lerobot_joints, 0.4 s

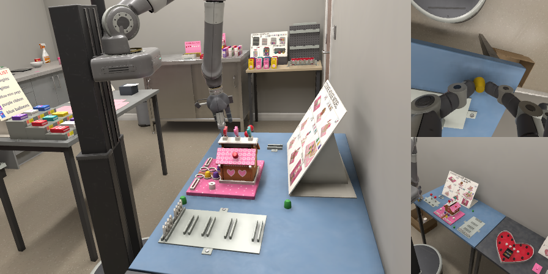R joints -24 57 6 128 28 -15 -82, 395 188 40, 11 5 -99, 4 100 5, 14, tips 0 -19 175, 30 111 168, 0 18 178, -30 111 168. Torso joints 988. Base. Camera 410 -1261 546, -6 94 -34, 100 4 -9
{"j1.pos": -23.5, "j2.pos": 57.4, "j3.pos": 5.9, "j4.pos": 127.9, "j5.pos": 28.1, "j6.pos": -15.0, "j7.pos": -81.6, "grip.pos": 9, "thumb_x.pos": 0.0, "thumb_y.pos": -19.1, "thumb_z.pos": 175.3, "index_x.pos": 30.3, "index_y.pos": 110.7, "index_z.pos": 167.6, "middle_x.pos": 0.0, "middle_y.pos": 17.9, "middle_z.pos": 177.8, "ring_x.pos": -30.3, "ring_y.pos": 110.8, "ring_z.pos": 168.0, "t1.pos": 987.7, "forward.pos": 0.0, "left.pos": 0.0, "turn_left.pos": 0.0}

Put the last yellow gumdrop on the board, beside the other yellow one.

{"j1.pos": -10.3, "j2.pos": 55.6, "j3.pos": 6.7, "j4.pos": 135.0, "j5.pos": 22.0, "j6.pos": -20.8, "j7.pos": -79.2, "grip.pos": 0, "thumb_x.pos": 0.0, "thumb_y.pos": -11.1, "thumb_z.pos": 172.5, "index_x.pos": 30.3, "index_y.pos": 97.9, "index_z.pos": 175.5, "middle_x.pos": 0.0, "middle_y.pos": 3.8, "middle_z.pos": 172.5, "ring_x.pos": -30.3, "ring_y.pos": 99.6, "ring_z.pos": 174.8, "t1.pos": 987.7, "forward.pos": 0.0, "left.pos": 0.0, "turn_left.pos": 0.0}
